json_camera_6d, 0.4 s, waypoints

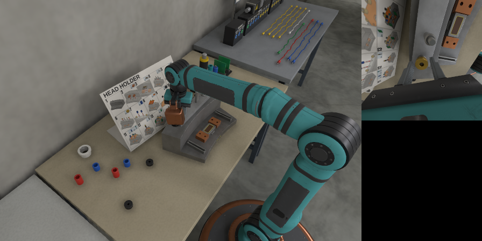R -10 -26 1116, -1 70 72, 98 15 -14, 41. Base. Camera 949, 1 -70 -72
{"arm": {"position": [-0.010, -0.026, 1.116], "rotation": [0.209, -0.702, 0.681, 0.978, 0.154, -0.141], "gripper": 0.041}, "base": [0.000, 0.000, 0.000]}

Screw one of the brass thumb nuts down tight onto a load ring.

{"arm": {"position": [-0.011, -0.026, 1.116], "rotation": [-0.434, -0.648, 0.626, 0.901, -0.307, 0.306], "gripper": 0.041}, "base": [0.000, 0.000, 0.000]}
